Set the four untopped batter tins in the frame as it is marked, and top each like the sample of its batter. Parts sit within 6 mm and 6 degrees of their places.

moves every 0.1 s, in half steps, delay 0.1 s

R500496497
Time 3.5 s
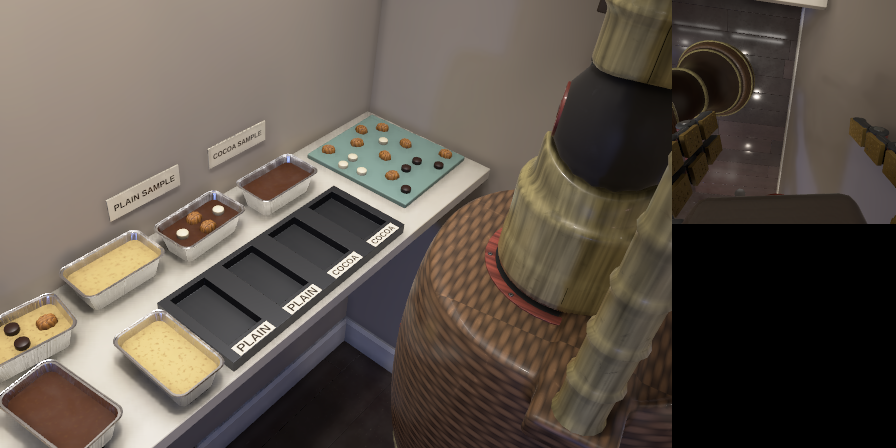C539 R619622503500600500550500586132e590481432

R477498494
R444500491
R404502487
R379502484
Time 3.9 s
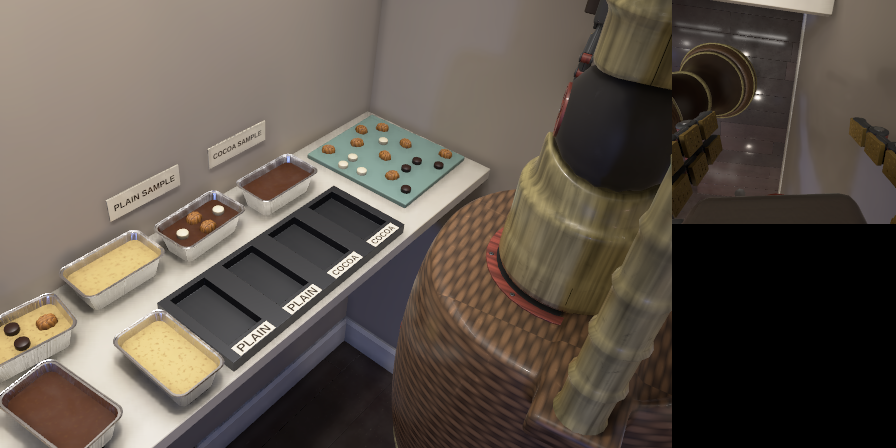C539 R612623502500600499551501586132e588481431

R366504480
R363504474
R366504469
R370504462
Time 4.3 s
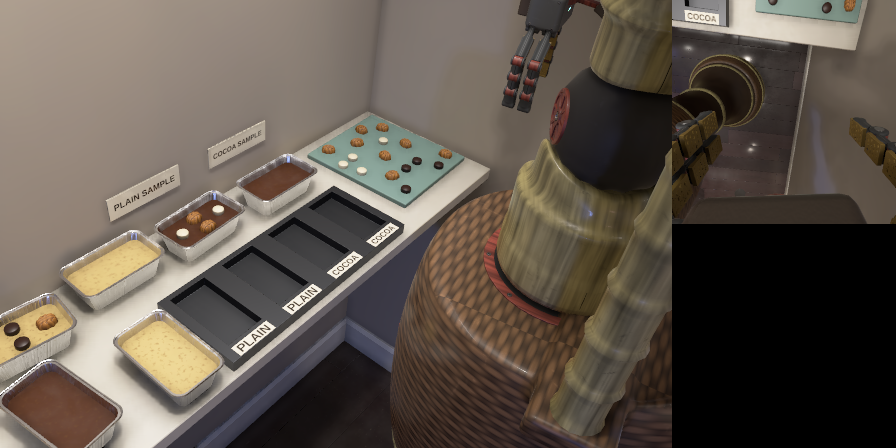C539 R584624498501600500551500586132e577478427

R370504456
R371504450
R372504443
R375504440
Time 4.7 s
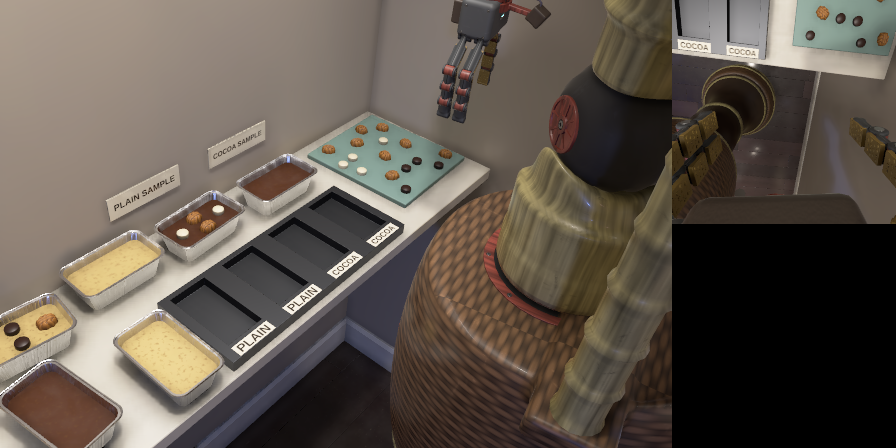C539 R557625489502600500551499586132e567477422

R378504435
R381504429
R384504421
R388504417
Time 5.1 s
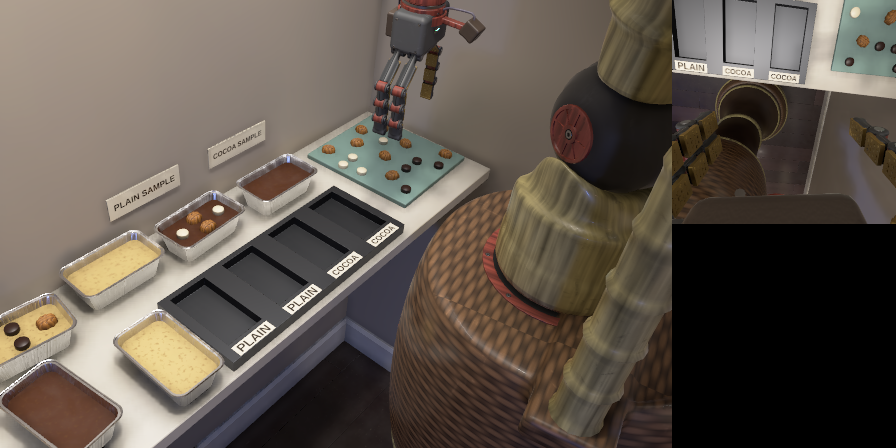C539 R531627476502600500551499586132e558476416

R391504411
R394504408
R398504404
R404504401499500504500
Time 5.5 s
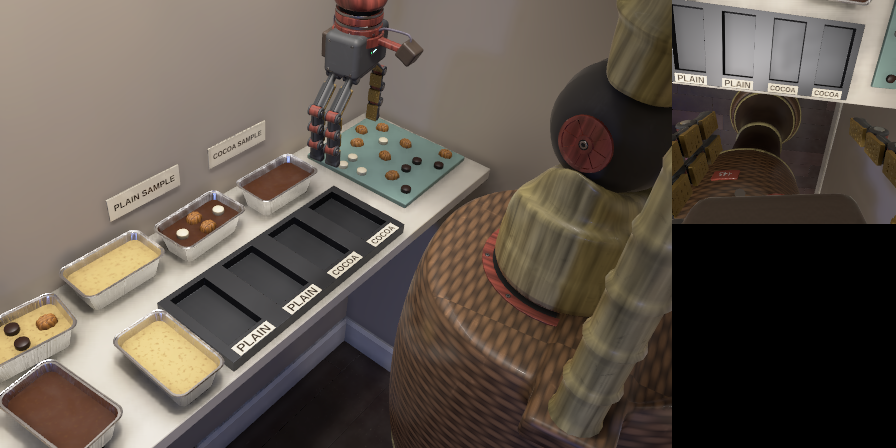C539 R508628458502600501551499586132e550476410

R409504398
R414504397
R422502406
R435500419
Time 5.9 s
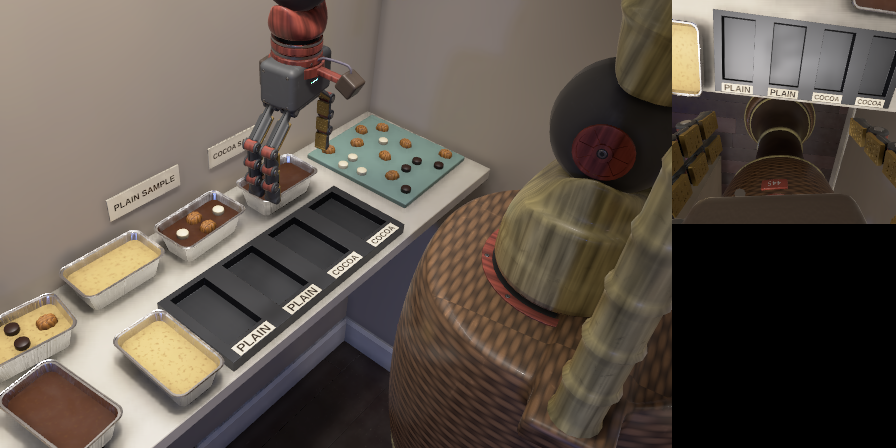C539 R489630437501600501551498586132e543476404

R453500440
R468500461
R483498480
hold
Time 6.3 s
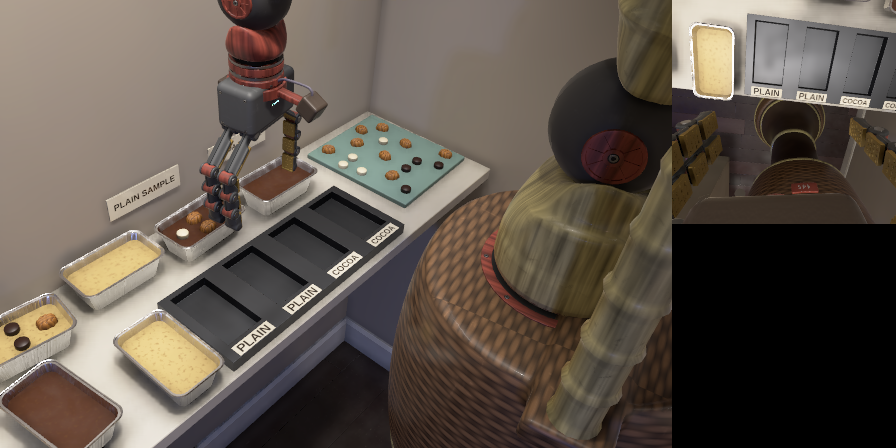C539 R480630425501600501551499586132e538477400

R501496499
hold
hold
hold
hold
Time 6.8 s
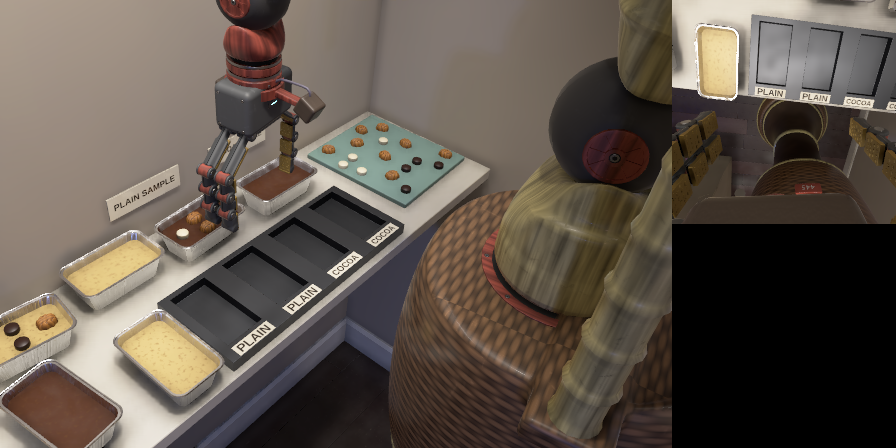C539 R479630425500600500551500586132e538477400

R504496501
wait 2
R504496501
B501495494
B504482479
